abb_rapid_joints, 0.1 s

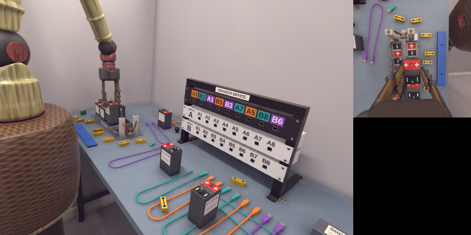R joints -22 6 38 103 -10 36 131, 462 147 140, -2 -12 -99, -98 17 0, 46. Torso joints 316. Base. Camera -89 -748 440, 73 60 -33, 65 -75 9
MoveAbsJ [-22.3,6.3,38.3,103.2,-10.1,36.1,130.6], vmax, fine, tool0;
g_MoveTo 46.3;
Set_torso [316.4];
Set_base [0.0,0.0,0.0];

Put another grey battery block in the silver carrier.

MoveAbsJ [-22.6,6.5,38.4,103.1,-10.2,35.9,131.0], vmax, fine, tool0;
g_MoveTo 33.4;
Set_base [-0.1,0.0,0.0];
